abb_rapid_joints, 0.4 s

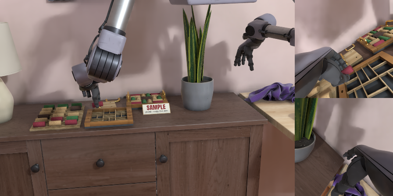R joints -37 28 137 9 -61 23, 300 -329 185, 0 1 -100, 100 0 0, 96, tips 15 -12 123, 26 105 124, 5 106 125, -16 106 122, -40 102 103. L joints -21 24 104 38 -35 -12, 391 344 60, 16 -15 -97, -97 17 -19, 17, tips 15 -30 124, 22 -62 126, 5 -62 125, -12 -42 57, -28 -40 51. Torso joints 599. Base. Camera -1003 505 499, 92 -26 -29, -28 -96 -3
T_ROB_R: MoveAbsJ [-37.1,28.3,137.1,9.2,-61.0,23.4], vmax, fine, tool0;
T_ROB_R: g_MoveTo 96.0;
T_ROB_R: Set_thumb [15.0,-12.0,123.1];
T_ROB_R: Set_index [25.9,105.4,124.4];
T_ROB_R: Set_middle [5.0,106.3,125.3];
T_ROB_R: Set_ring [-16.1,106.2,121.7];
T_ROB_R: Set_little [-39.7,102.0,103.2];
T_ROB_L: MoveAbsJ [-20.7,24.3,103.6,38.3,-35.0,-11.5], vmax, fine, tool0;
T_ROB_L: g_MoveTo 17.2;
T_ROB_L: Set_thumb [15.2,-30.2,124.1];
T_ROB_L: Set_index [21.8,-62.4,125.6];
T_ROB_L: Set_middle [5.0,-62.3,125.0];
T_ROB_L: Set_ring [-11.7,-42.1,56.6];
T_ROB_L: Set_little [-27.6,-39.6,51.1];
Set_torso [599.1];
Set_base [0.0,0.0,0.0];

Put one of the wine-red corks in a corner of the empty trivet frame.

T_ROB_L: MoveAbsJ [-20.5,23.7,102.6,39.0,-34.7,-12.8], vmax, fine, tool0;
T_ROB_L: g_MoveTo 2.3;
T_ROB_L: Set_thumb [15.8,-40.7,121.1];
T_ROB_L: Set_index [21.8,-55.9,123.8];
T_ROB_L: Set_middle [5.0,-57.4,123.1];
T_ROB_L: Set_ring [-11.6,-42.2,56.5];
T_ROB_L: Set_little [-27.3,-39.3,51.6];
Set_base [-0.1,0.2,0.0];
